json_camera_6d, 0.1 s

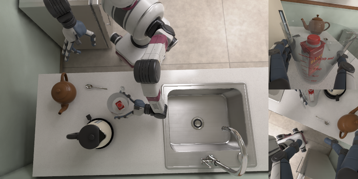R -229 -198 833, 19 44 88, -87 48 -6, 59, tips 0 -39 145, 23 102 129, 0 38 146, -23 103 129. L -82 91 1025, -97 -11 21, 15 -98 15, 126, tips 0 76 145, 23 -74 146, 0 -73 147, -23 -71 147. Camera 1101, -1 -16 -99
{"right": {"position": [-0.229, -0.198, 0.833], "rotation": [0.452, 0.754, -0.476, -0.873, 0.485, -0.060], "gripper": 0.059, "thumb": [0.000, -0.039, 0.145], "index": [0.023, 0.102, 0.129], "middle": [0.000, 0.038, 0.146], "ring": [-0.023, 0.103, 0.129]}, "left": {"position": [-0.082, 0.091, 1.025], "rotation": [-0.187, -0.177, -0.966, 0.147, -0.978, 0.151], "gripper": 0.126, "thumb": [0.000, 0.076, 0.145], "index": [0.023, -0.074, 0.146], "middle": [0.000, -0.073, 0.147], "ring": [-0.023, -0.071, 0.147]}}

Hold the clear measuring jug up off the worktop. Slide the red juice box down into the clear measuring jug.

{"right": {"position": [-0.229, -0.198, 0.832], "rotation": [0.452, 0.754, -0.476, -0.872, 0.485, -0.060], "gripper": 0.059, "thumb": [0.000, -0.039, 0.145], "index": [0.023, 0.102, 0.129], "middle": [0.000, 0.038, 0.146], "ring": [-0.023, 0.102, 0.129]}, "left": {"position": [-0.081, 0.091, 1.024], "rotation": [-0.187, -0.178, -0.966, 0.147, -0.978, 0.151], "gripper": 0.126, "thumb": [0.000, 0.077, 0.145], "index": [0.023, -0.074, 0.146], "middle": [0.000, -0.074, 0.147], "ring": [-0.023, -0.072, 0.147]}}
